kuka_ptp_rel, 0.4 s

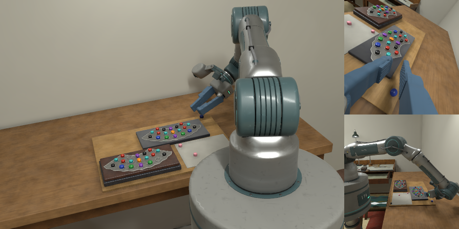R joints 4 76 59 47 90 29, 623 136 64, -42 76 -49, 84 54 12, 21. Torso joints 291. Base. Camera -724 154 755, 88 5 -47, 1 -100 -8

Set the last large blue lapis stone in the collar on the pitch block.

PTP_REL {A1 0.91, A2 3.97, A3 -6.41, A4 0.42, A5 1.15, A6 2.23}
